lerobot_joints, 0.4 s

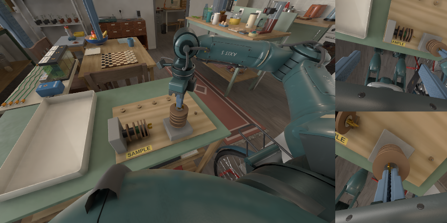R joints 94 51 -83 117 -84 98 22, 395 -195 180, 0 -1 -100, 70 -71 1, 3. L joints 144 15 -112 77 -39 99 -125, 413 59 424, 0 0 -100, 0 -100 0, 110. Torso joints 355. Base. Head -22 46. Camera 104 -30 483, 64 -25 -73, -37 -93 0
{"right_j1.pos": 94.0, "right_j2.pos": 51.2, "right_j3.pos": -83.4, "right_j4.pos": 117.4, "right_j5.pos": -83.5, "right_j6.pos": 97.9, "right_j7.pos": 22.2, "right_grip.pos": 3, "left_j1.pos": 144.1, "left_j2.pos": 15.5, "left_j3.pos": -112.3, "left_j4.pos": 77.4, "left_j5.pos": -39.2, "left_j6.pos": 98.6, "left_j7.pos": -124.8, "left_grip.pos": 100, "t1.pos": 354.6, "forward.pos": 0.0, "left.pos": 0.0, "turn_left.pos": 0.0, "pan.pos": -21.6, "tilt.pos": 46.5}

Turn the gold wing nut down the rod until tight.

{"right_j1.pos": 95.4, "right_j2.pos": 51.3, "right_j3.pos": -85.0, "right_j4.pos": 117.5, "right_j5.pos": -83.2, "right_j6.pos": 96.8, "right_j7.pos": 62.2, "right_grip.pos": 39, "left_j1.pos": 144.2, "left_j2.pos": 15.4, "left_j3.pos": -112.3, "left_j4.pos": 77.2, "left_j5.pos": -39.1, "left_j6.pos": 98.7, "left_j7.pos": -124.8, "left_grip.pos": 100, "t1.pos": 354.0, "forward.pos": 0.0, "left.pos": 0.0, "turn_left.pos": 0.0, "pan.pos": -21.6, "tilt.pos": 46.4}
